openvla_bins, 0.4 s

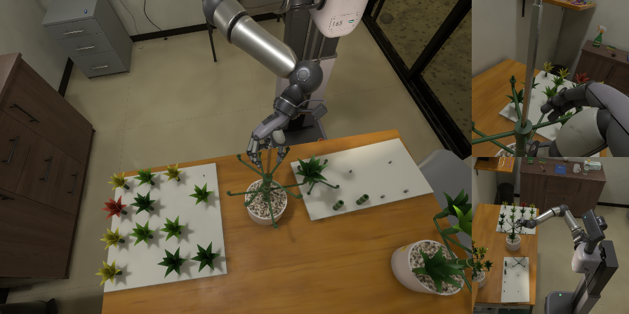R 79 9 566, 14 90 42, -99 16 -1, 35, tips 12 16 104, 20 63 106, 5 63 105, -8 34 55. Base. Camera 807, -9 -47 -88

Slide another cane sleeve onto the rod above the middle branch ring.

182 87 124 108 129 119 112 128 128 128 128 128 128 128 128 128 128 128 128 128 128 128
